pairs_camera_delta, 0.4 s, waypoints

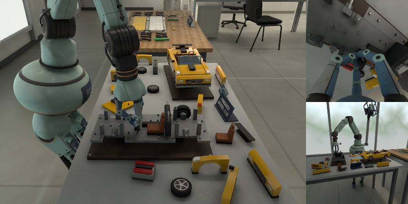R -58 59 799, 9 87 49, 100 -8 -5, 1, tips 0 -4 144, 10 4 145, -10 5 146. Base. Camera 550, 0 -87 -49

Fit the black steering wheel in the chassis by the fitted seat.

position x=+0 y=+2 z=+2 rotation rx=+0.0 ry=+1.4 rz=-1.0 grip=-1 thumb thumb_x=+0 thumb_y=+9 thumb_z=-5 index index_x=-20 index_y=-7 index_z=-12 middle middle_x=+20 middle_y=-7 middle_z=-12 | base forward=+0 left=+0 turn_left=+0.0
